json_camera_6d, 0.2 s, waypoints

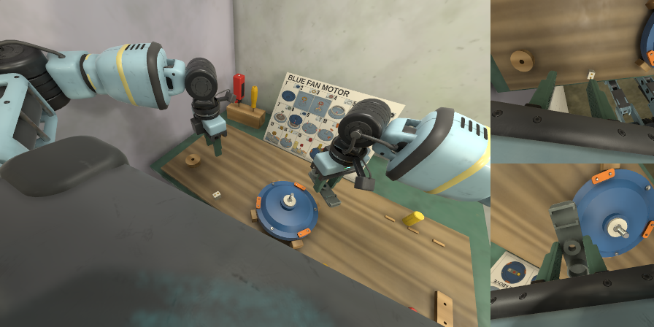R 218 60 482, -1 65 76, -96 21 -19, 33. L -99 -52 548, -1 64 76, 56 64 -53, 47. Base. Camera 577, 0 -64 -77
{"right": {"position": [0.218, 0.060, 0.482], "rotation": [0.283, 0.731, -0.621, -0.959, 0.212, -0.188], "gripper": 0.033}, "left": {"position": [-0.099, -0.052, 0.548], "rotation": [0.828, -0.425, 0.366, 0.561, 0.635, -0.531], "gripper": 0.047}, "base": [0.000, 0.000, 0.000]}

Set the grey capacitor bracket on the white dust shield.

{"right": {"position": [0.176, 0.056, 0.470], "rotation": [0.559, 0.631, -0.538, -0.829, 0.425, -0.363], "gripper": 0.029}, "left": {"position": [-0.099, -0.052, 0.549], "rotation": [0.828, -0.425, 0.366, 0.561, 0.635, -0.531], "gripper": 0.047}, "base": [0.000, 0.000, 0.000]}
